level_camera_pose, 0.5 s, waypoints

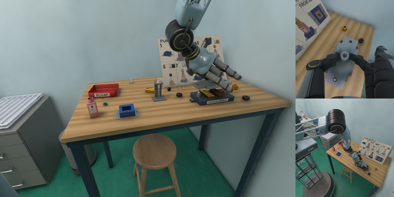R 282 223 624, 64 68 35, 52 -6 -85, 22, tips 0 -24 175, 30 102 174, 0 21 177, -30 100 175. Base. Camera 338, -2 45 89, 100 4 0
R570556406564568535552494415022t500500500i500500500m500500500r500500500 B500500500

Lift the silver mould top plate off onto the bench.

R527558391564568535552494415007t500516494i500506495m500475490
